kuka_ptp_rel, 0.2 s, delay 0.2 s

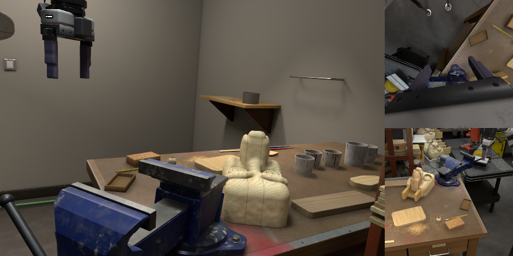R joints 53 122 -44 112 141 -112 82, 495 98 1221, 0 0 -100, -1 100 0, 90. Torso joints 591. Camera 949 -440 1243, -29 94 -19, 95 31 7

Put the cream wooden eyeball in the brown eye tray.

PTP_REL {A1 -8.18, A2 -1.90, A3 -4.68, A4 -0.25, A5 -4.53, A6 1.84, A7 3.43}
GRIP(55.3)
SET_torso({t1 0.8})
